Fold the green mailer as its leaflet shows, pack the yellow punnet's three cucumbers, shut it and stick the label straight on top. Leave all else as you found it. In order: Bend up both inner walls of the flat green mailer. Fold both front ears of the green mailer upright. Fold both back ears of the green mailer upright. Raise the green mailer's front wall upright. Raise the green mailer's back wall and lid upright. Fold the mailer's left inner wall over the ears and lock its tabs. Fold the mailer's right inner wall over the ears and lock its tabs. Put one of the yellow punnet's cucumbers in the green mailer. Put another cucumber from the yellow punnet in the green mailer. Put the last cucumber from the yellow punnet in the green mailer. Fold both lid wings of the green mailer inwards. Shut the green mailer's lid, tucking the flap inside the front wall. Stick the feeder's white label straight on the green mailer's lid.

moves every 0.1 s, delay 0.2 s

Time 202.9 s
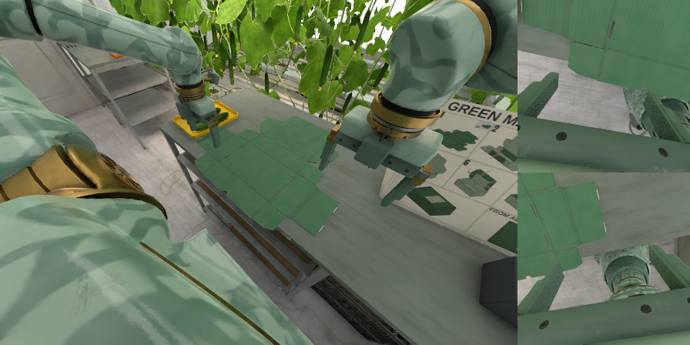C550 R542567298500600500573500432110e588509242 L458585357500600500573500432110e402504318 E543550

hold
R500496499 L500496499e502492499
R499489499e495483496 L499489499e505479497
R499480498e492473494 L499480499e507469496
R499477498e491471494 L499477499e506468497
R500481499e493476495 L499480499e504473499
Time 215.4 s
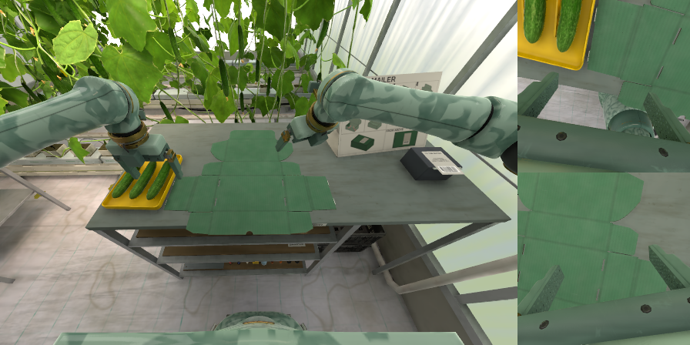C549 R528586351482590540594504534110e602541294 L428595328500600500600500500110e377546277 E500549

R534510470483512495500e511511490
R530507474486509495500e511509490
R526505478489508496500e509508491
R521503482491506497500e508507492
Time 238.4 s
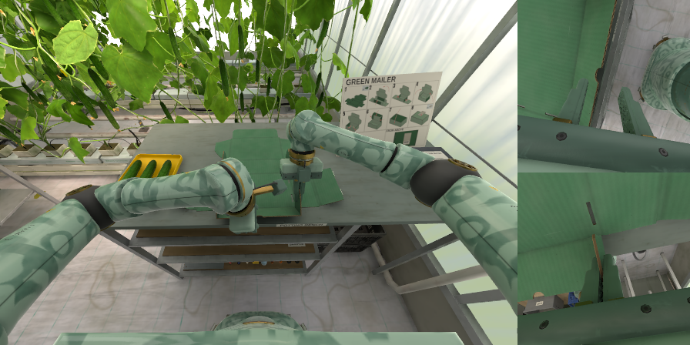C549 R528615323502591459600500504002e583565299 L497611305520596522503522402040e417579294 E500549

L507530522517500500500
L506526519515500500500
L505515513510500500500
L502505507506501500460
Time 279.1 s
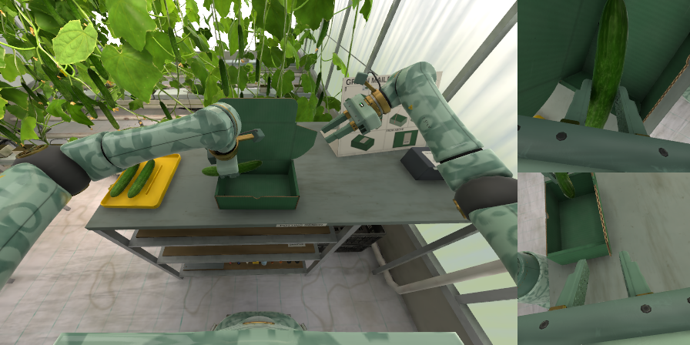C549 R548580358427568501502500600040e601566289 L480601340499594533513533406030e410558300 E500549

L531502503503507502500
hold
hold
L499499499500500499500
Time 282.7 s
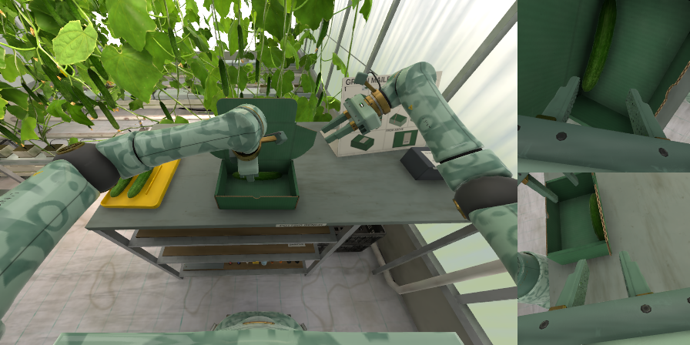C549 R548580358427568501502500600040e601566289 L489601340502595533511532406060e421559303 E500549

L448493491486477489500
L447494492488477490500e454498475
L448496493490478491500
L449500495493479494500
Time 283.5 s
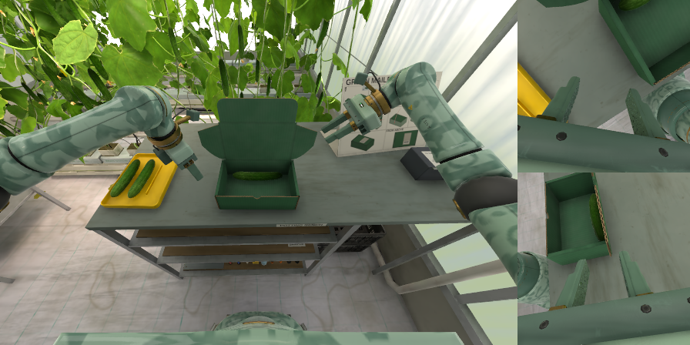C549 R548580358427568501502500600040e601566289 L447597336513598512569500428060e386555286 E500549

L451505503500480500500
L451505503500480500500
L452506503500480500500
L450506502500480501500
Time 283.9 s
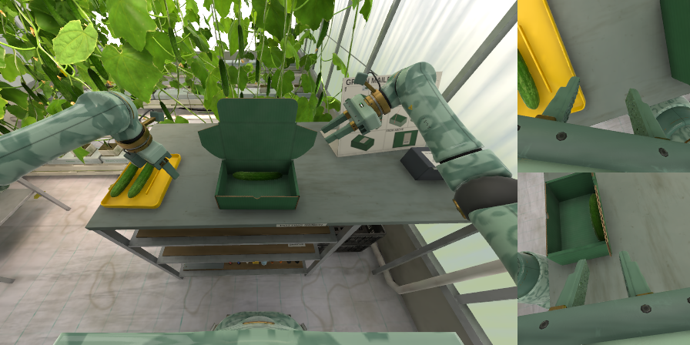C549 R548580358427568501502500600040e601566289 L427600337509598515587499451060e376554275 E500549

L451505502500481501500
L452505503500481500500
L451506503500480500500
L462504502501484500500
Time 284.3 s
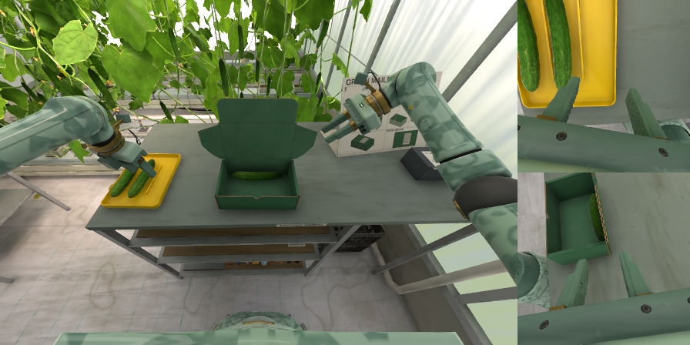C549 R548580358427568501502500600040e601566289 L406603338504599517597500477060e370552267 E500549

L480502501
L495500500500498501500
hold
hold
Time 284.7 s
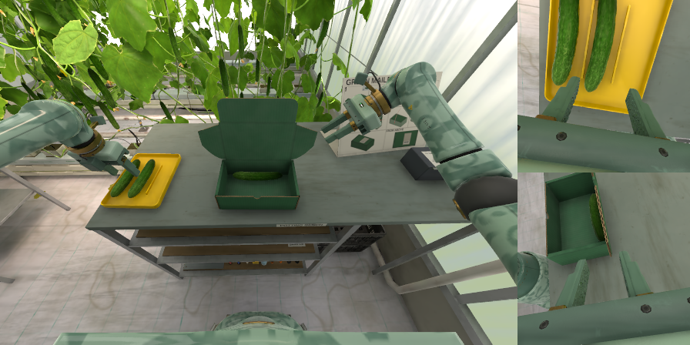C549 R548580358427568501502500600040e601566289 L393604339502598518600499495060e368551262 E500549

hold
L497517513500500500497
L494535526
L494544530
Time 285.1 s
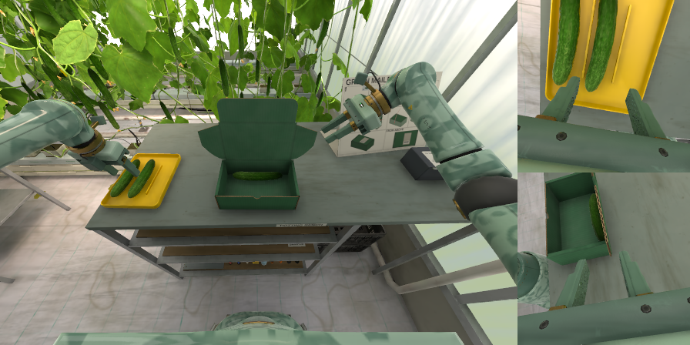C549 R548580358427568501502500600040e601566289 L393604340501598517600500495060e368551262 E500549

L497540526501500500497
L499531517
L500522510501500501497
L500512505
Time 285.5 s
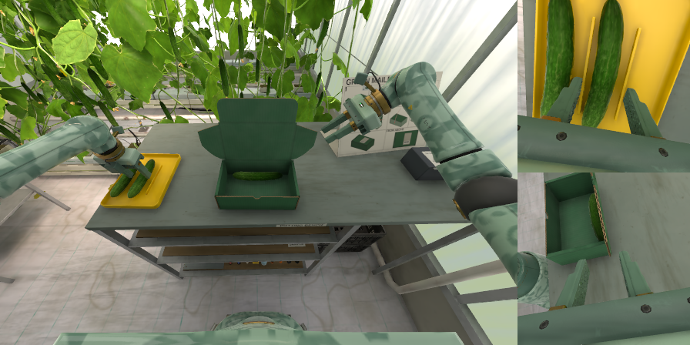C549 R548580358427568501502500600040e601566289 L391622351502599516600499496054e374559270 E500549

L500504501501500500497
L500500500
L500500499500500500497
hold
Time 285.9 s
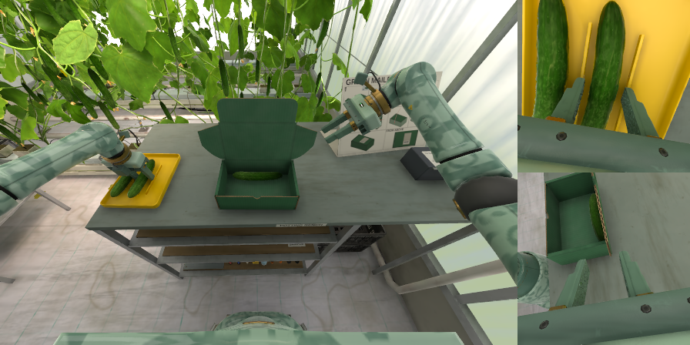C549 R548580358427568501502500600040e601566289 L391626353501598517600500496048e377562273 E500549

L500500500500500501497
hold
L500500500500500500497
hold
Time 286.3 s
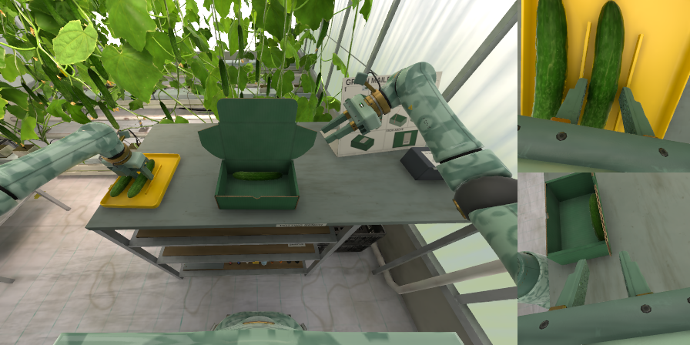C549 R548580358427568501502500600040e601566289 L391626353501599517600500496042e377562273 E500549

L500500500500500500497
hold
L500500500501500500497
hold
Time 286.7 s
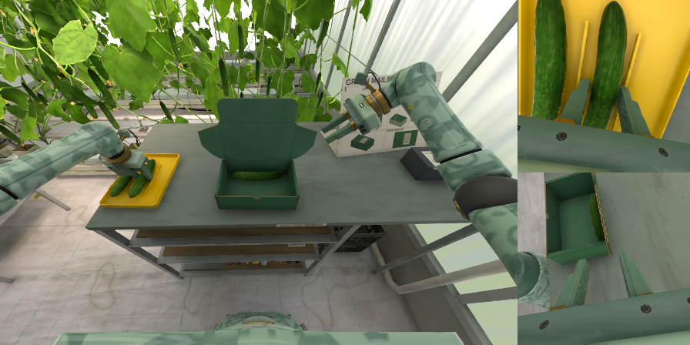C549 R548580358427568501502500600040e601566289 L391626353501599517600500496036e377562273 E500549

L500500499500500500497
hold
hold
hold
L500486500
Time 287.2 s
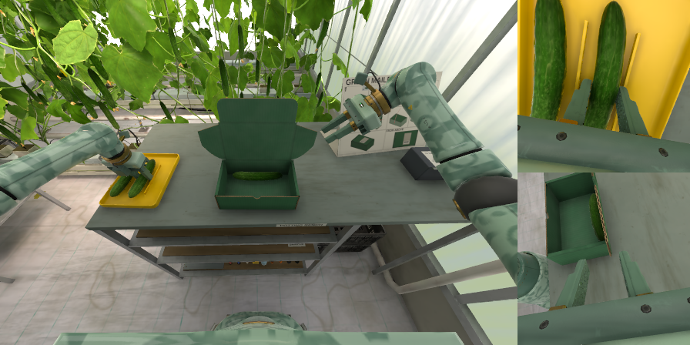C549 R548580358427568501502500600040e601566289 L391626352501598517600500496032e377562273 E500549

L502472499500501500500
L516465497501506501500
L532467492501513501500
L544468490501518501500
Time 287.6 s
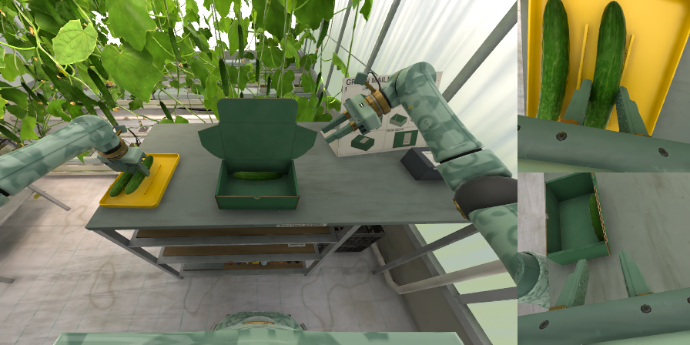C549 R548580358427568501502500600040e601566289 L392619352501598517600500494032e376560272 E500549

L547470489501520501500
L547475488501522502500
L546480487501524502500
L544486486501526501500
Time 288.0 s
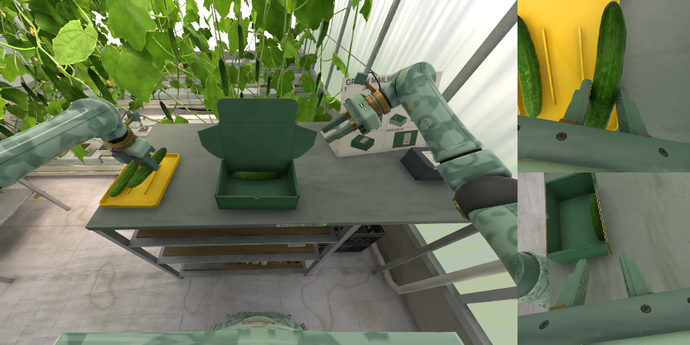C549 R548580358427568501502500600040e601566289 L409606349504598519595502469032e375556273 E500549

L541490485502527501500
L541492485502528502500
L540492485502528502500
L540491485501528502500
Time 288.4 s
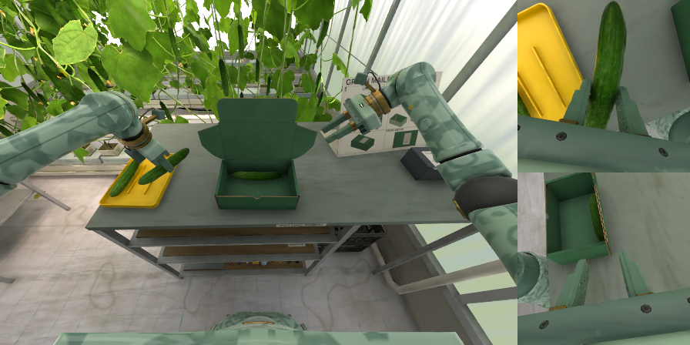C549 R548580358427568501502500600040e601566289 L427601343508598519577506437032e377555276 E500549

L540491486501527502500
L542495490501523501500
L546499494502519501500
L549502498501515501500
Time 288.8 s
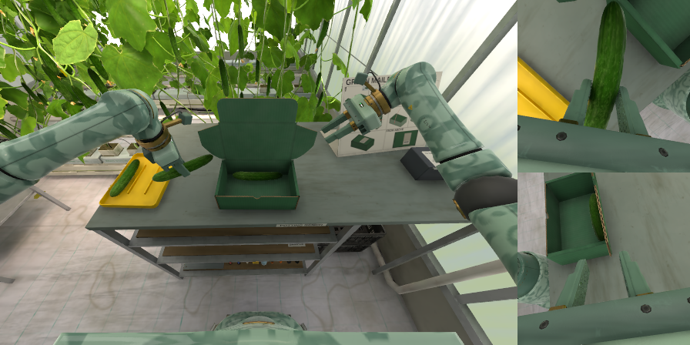C549 R548580358427568501502500600040e601566289 L444598337512598517547510412032e382556281 E500549

L551503500501513501500
L551504501501512501500
L550504501501512500500
L550503501502512500500
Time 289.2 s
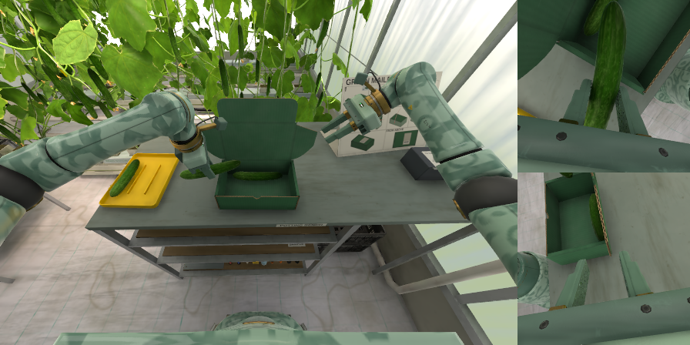C549 R548580358427568501502500600040e601566289 L465599337515598516526512404032e393558291 E500549

L551504501502513500500
L552504501501513501500
L547503501501511501500
L530502501501507500500
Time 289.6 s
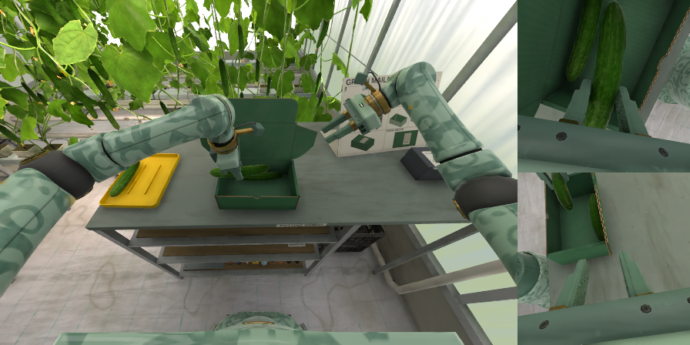C549 R548580358427568501502500600040e601566289 L486601337517598514508513401032e410560299 E500549

L511500500
hold
hold
hold
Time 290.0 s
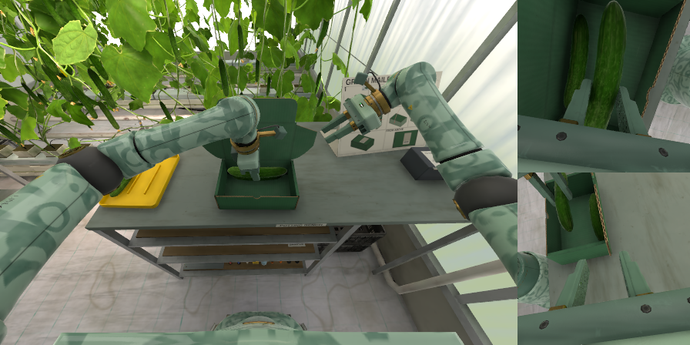C549 R548580358427568501502500600040e601566289 L496602338517598513499514401032e422561303 E500549

hold
L500517501
L500535502
L501546503
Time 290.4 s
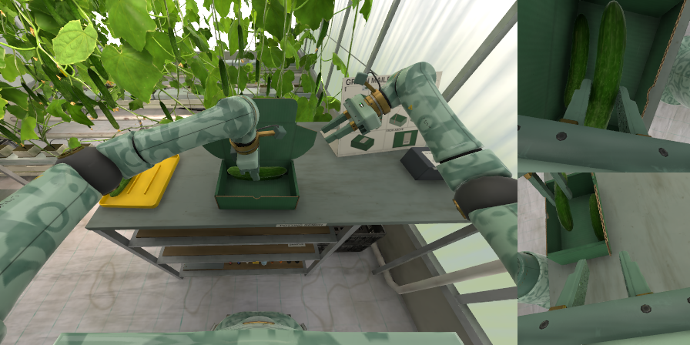C549 R548580358427568501502500600040e601566289 L496603338518597514500514401032e421561302 E500549

L501544505e505530489
L500535504501501500500
L500523502
L500511501
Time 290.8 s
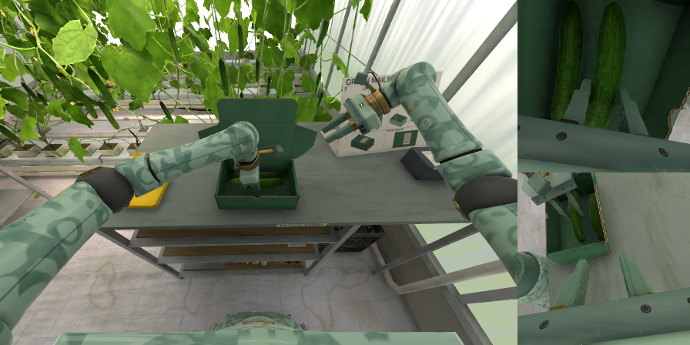C549 R548580358427568501502500600040e601566289 L496621340517598513500513401032e423571299 E500549

hold
hold
hold
L499499499500500500508
hold
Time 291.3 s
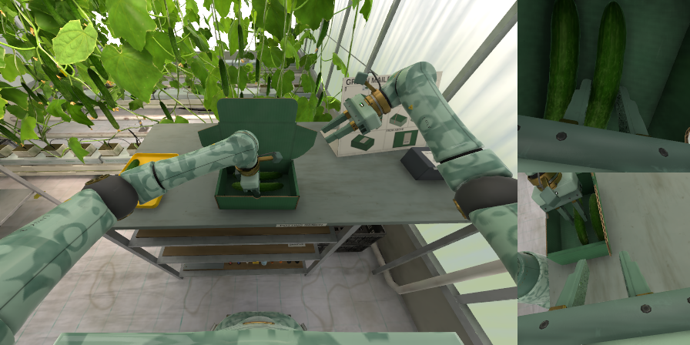C549 R548580358427568501502500600040e601566289 L496625340517598514499514401032e424575297 E500549

hold
hold
L500488498
L500466495
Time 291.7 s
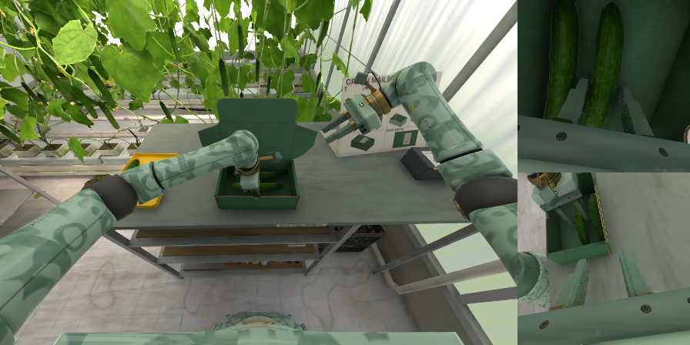C549 R548580358427568501502500600040e601566289 L496625340517598514499514401040e424575297 E500549

L500448492500499500500
L500443491
L488453492498494500520
L467471494496485499500
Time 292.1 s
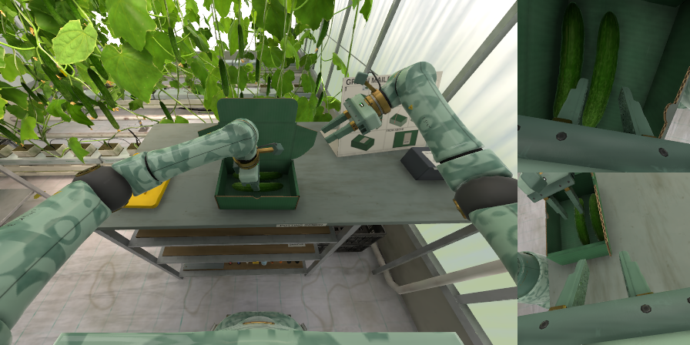C549 R548580358427568501502500600040e601566289 L496613339517597514499514401040e422569300 E500549

L450486495494478498500
L443491495494474498500
L443492495494473498500
L443492494493473498500
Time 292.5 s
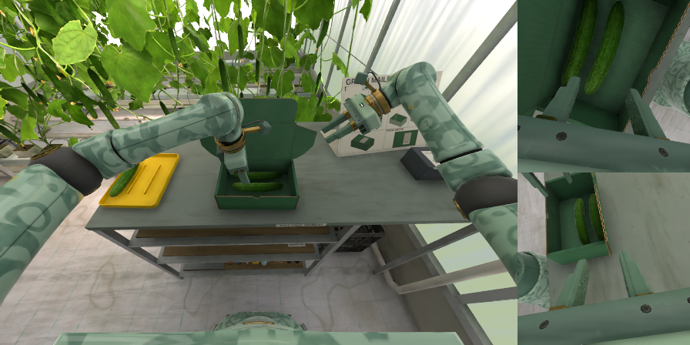C549 R548580358427568501502500600040e601566289 L485599336516598513517510402060e411559300 E500549

L443495496494475498500
L443499498496478499500
L446502500498480500500
L448503501499482500500e472500473
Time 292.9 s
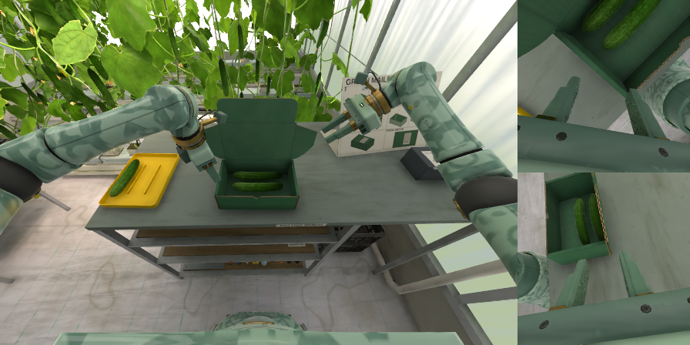C549 R548580358427568501502500600040e601566289 L462596335515598511552502415060e393554291 E500549

L448504502499483500500
L448505502500484500500
L449505502500484500500
L449505502500484500500
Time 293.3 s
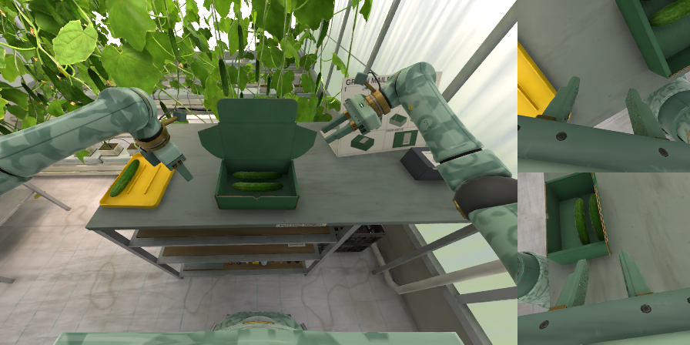C549 R548580358427568501502500600040e601566289 L439598335512598512573500432060e380553280 E500549

L449504503500484500500
L449504503500484501500
L448505502500484501500
L449505502500484500500
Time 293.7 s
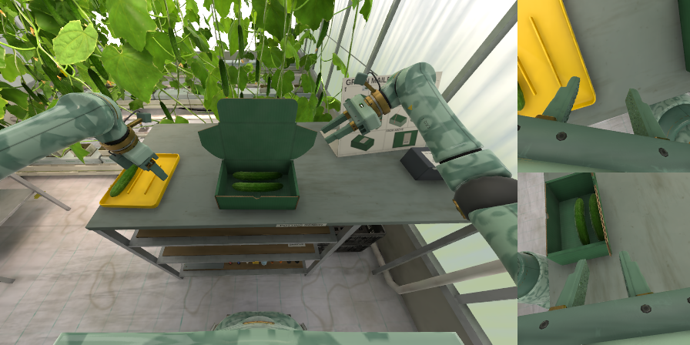C549 R548581358427568501502500600040e601566289 L418600336509598515587499450060e372552269 E500549

L449504502500483500500
L449504502500483501500
L448504502501484501500
L449505502501484500500
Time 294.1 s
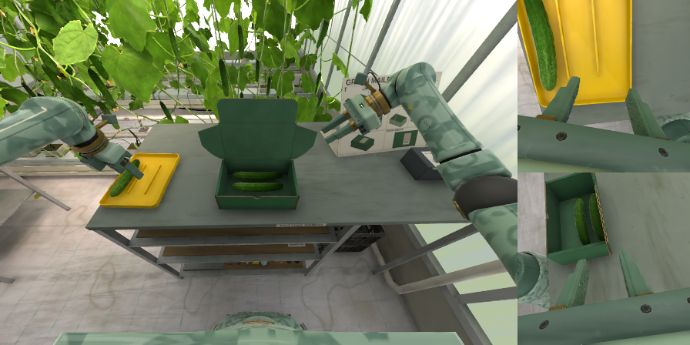C549 R548581358427568501502500600040e601566289 L397602337505599516596499472060e367550261 E500549

L460503501500487500500
L480501501
hold
hold
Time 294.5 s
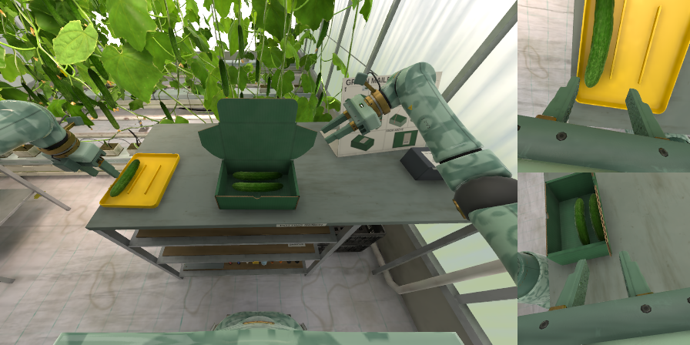C549 R548580358427568501502500600040e601566289 L377604338502598517600499494060e365549257 E500549

hold
hold
L501517515500500500497
L501534530
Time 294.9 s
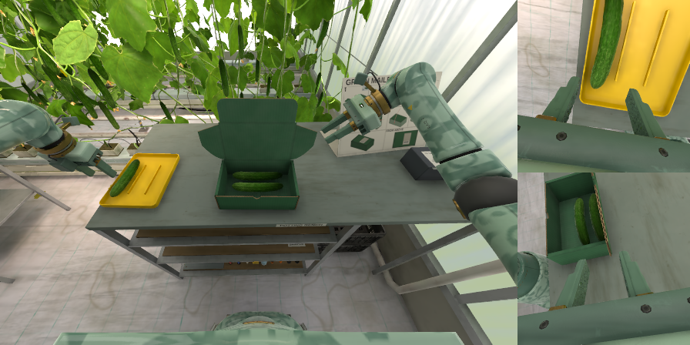C549 R548581358427568501502500600040e601566289 L375604338501599517600500495060e365550257 E500549

L502542534500499501497
L501538528
L501528518501500501497
L500519510
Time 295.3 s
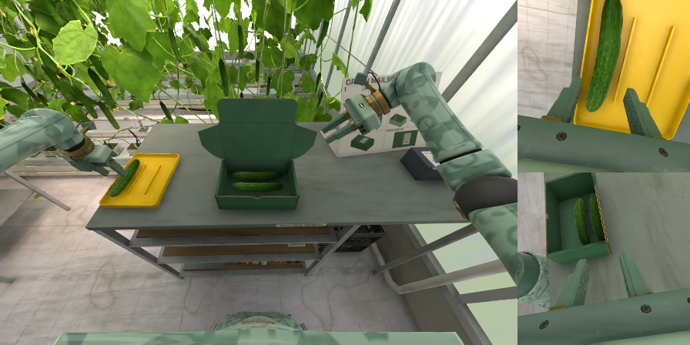C549 R548581358427568501502500600040e601566289 L376615347501599516600500496054e371555266 E500549

L500512505501500500497
L500509503
L501508501500500500497
L501508501
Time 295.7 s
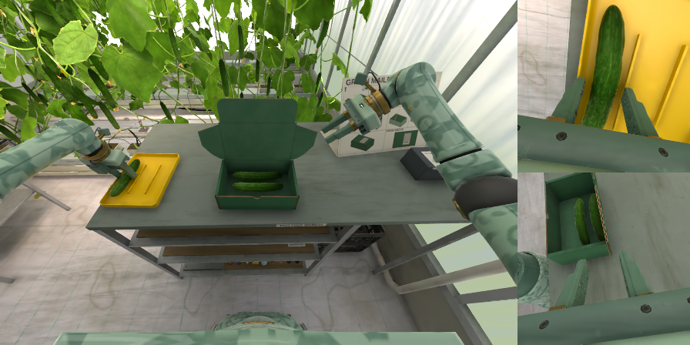C549 R548580358427568501502500600040e601566289 L375624353500599517600500496048e375560272 E500549

L501508501500500499497
hold
L502507501500501498497
hold
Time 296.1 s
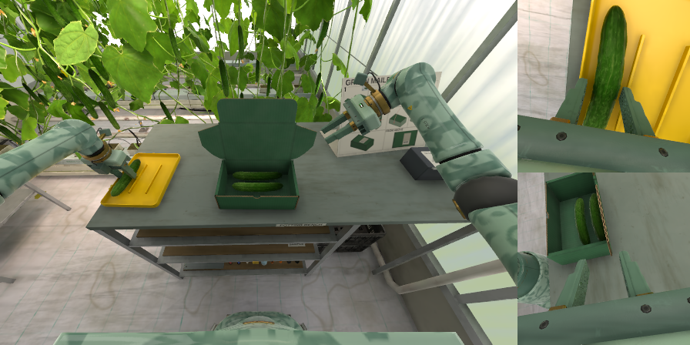C549 R548581358427568501502500600040e601566290 L375624354499598517600502496042e376560273 E500549

L503507501500501497497
hold
L502507500500500498497
hold
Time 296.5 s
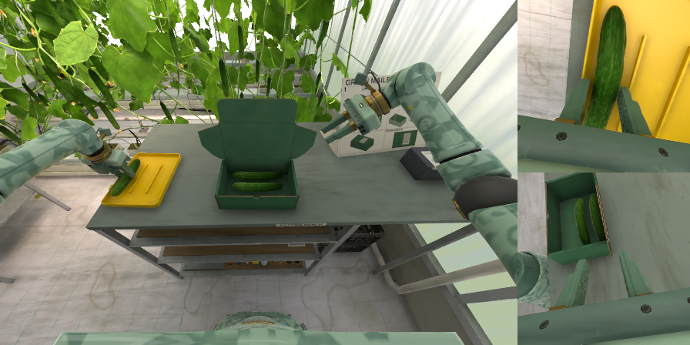C549 R548581358427568501502500600040e601566290 L375624354499598517600502496037e376560273 E500549

L503507500500500498497
hold
L503507500500501497497
hold
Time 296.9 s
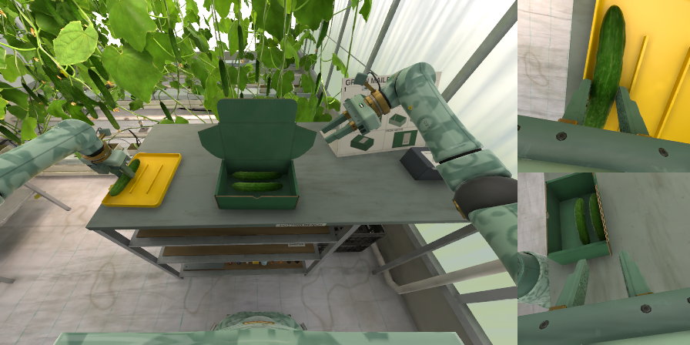C549 R548580358427568501502500600040e601566289 L375624354498598518600502496033e376560273 E500549

hold
L503507500499500498500
hold
hold
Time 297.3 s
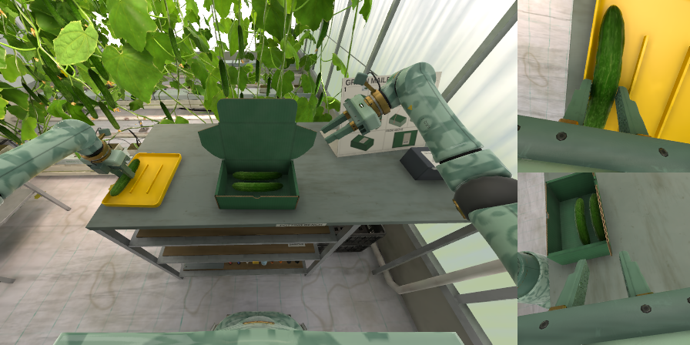C549 R548580358427568501502500600040e601566289 L375624354499598518600502496032e376560273 E500549

L503504500
L503500500500500498508
hold
hold
L501501499
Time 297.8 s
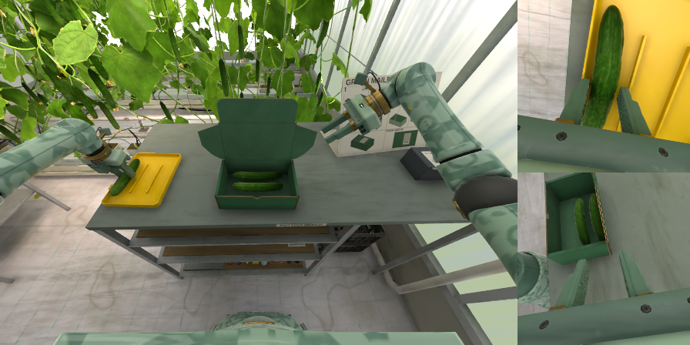C549 R548581358427568501502500600040e601566289 L376624354499598517600502496040e376560273 E500549

L501499499
L501487497
L500474493500500499520
L499466483
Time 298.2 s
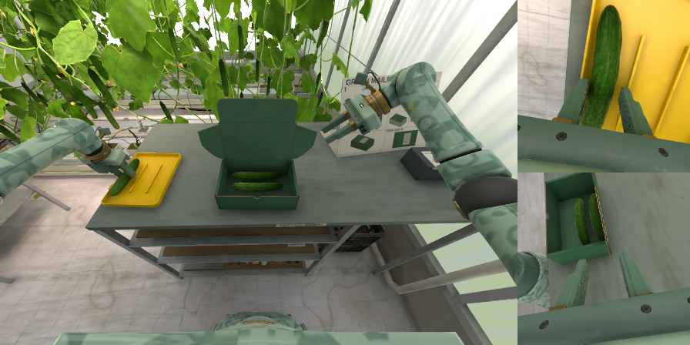C549 R548580358427568501502500600040e601566289 L376624353500598517600501496040e376560272 E500549

L499468474
L499470470
L499472471
L500482481
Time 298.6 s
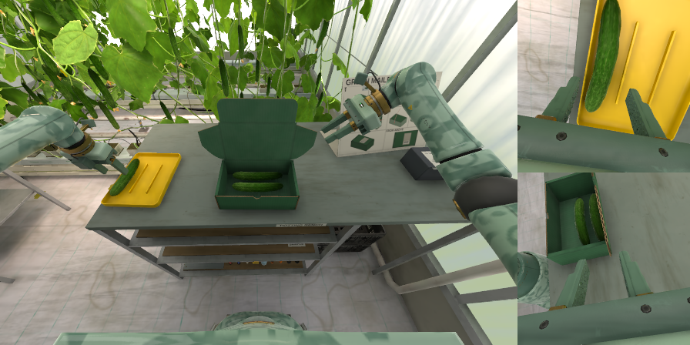C549 R548580358427568501502500600040e601566289 L375610346500598518600501496060e370555266 E500549

hold
hold
hold
L499517514500500500497
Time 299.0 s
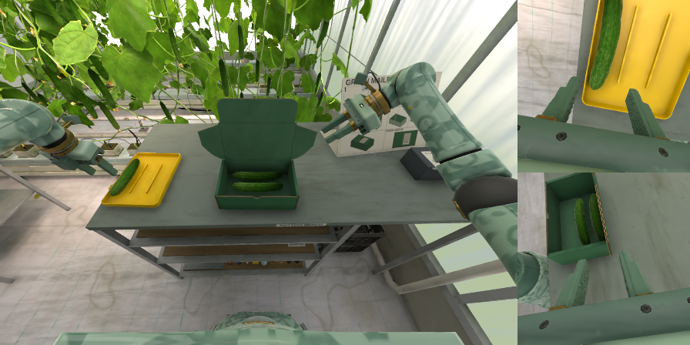C549 R548580358427568501502500600040e601566289 L375604340500598518600501496060e366550258 E500549

L499534528
L500544533499500500497e521519533
L501540528
L501531519501500501497
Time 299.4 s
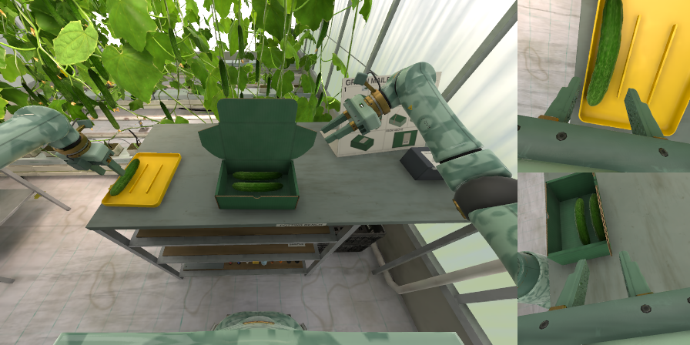C549 R548580358427568501502500600040e601566289 L375613347501599517600500496054e369554264 E500549

L501523511
L500513505501500500497
hold
L501509501500500499497
